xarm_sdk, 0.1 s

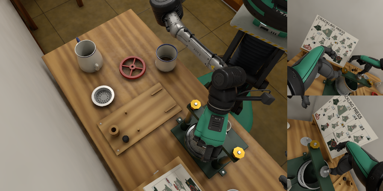R 562 19 258, 0 0 -100, 94 35 0, 74, tips 9 7 125, 24 96 126, 6 96 125, -10 41 66, -21 39 60. L 529 209 322, 15 -89 -42, -99 -17 0, 53, tips 14 -13 125, 23 -80 126, 6 -81 126, -10 -40 66, -21 -39 60. Base. Camera 790 -34 917, -33 -27 -91, -58 81 -3
right.set_servo_cartesian([561.6, 18.9, 258.3, 179.9, 0.0, 110.7])
right.set_gripper_position(656)
right.move_thumb(9.0, 7.2, 124.7)
right.move_index(23.9, 96.2, 125.6)
right.move_middle(6.4, 96.4, 125.4)
right.move_ring(-9.7, 40.6, 65.6)
right.move_little(-21.1, 38.7, 59.8)
left.set_servo_cartesian([529.1, 208.9, 321.8, 179.9, -64.9, -80.3])
left.set_gripper_position(465)
left.move_thumb(14.4, -12.8, 124.6)
left.move_index(23.5, -80.2, 125.9)
left.move_middle(6.4, -80.6, 125.7)
left.move_ring(-9.8, -40.4, 66.2)
left.move_little(-21.0, -38.7, 59.7)
base.move(0.0, 0.0, 0.0)

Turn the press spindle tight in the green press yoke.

right.set_servo_cartesian([545.5, 20.7, 258.0, 180.0, 0.1, 110.9])
right.set_gripper_position(762)
right.move_thumb(10.2, -5.3, 123.7)
right.move_index(23.9, 96.3, 125.6)
right.move_middle(6.3, 96.6, 125.4)
right.move_little(-20.8, 38.6, 59.9)
left.set_servo_cartesian([528.3, 209.4, 321.8, 179.9, -64.9, -80.3])
base.move(0.0, 0.1, 0.0)
